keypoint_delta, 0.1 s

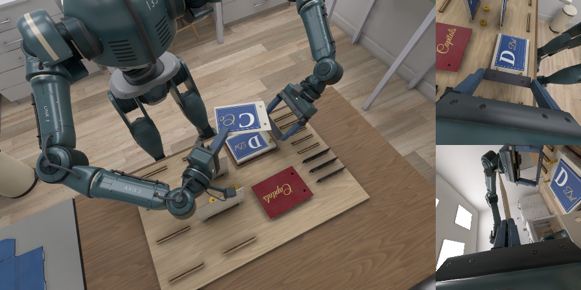R -23 510 329, 47 0 88, -1 100 0, 3. L 134 624 426, -62 73 -29, -40 3 92, 99. Base. Camera 700, -7 86 50, 100 8 0

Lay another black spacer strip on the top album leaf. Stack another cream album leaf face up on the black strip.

R505501509499505500500496499 L500504502496494494496500505 B500500500
